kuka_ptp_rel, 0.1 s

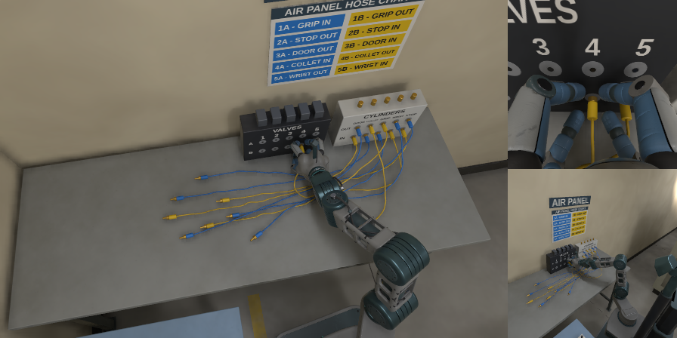R joints 35 -52 9 114 22 -2 149, 747 -58 74, 86 -12 -49, -44 -65 -62, 38, tips 0 -25 156, 24 0 156, 0 32 159, -29 0 158. Torso joints 381. Base. Camera 176 331 1226, 43 -16 -89, -33 -94 1

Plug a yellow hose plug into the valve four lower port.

PTP_REL {A1 0.00, A2 -0.02, A3 -0.09, A4 0.03, A5 0.02, A6 0.06, A7 -0.01}
GRIP(43.3)
SET_thumb({thumb_x 0.0, thumb_y -1.4, thumb_z 0.6})
SET_index({index_x 1.5, index_y 0.0, index_z 0.6})
SET_middle({middle_x 0.0, middle_y -1.6, middle_z -1.2})
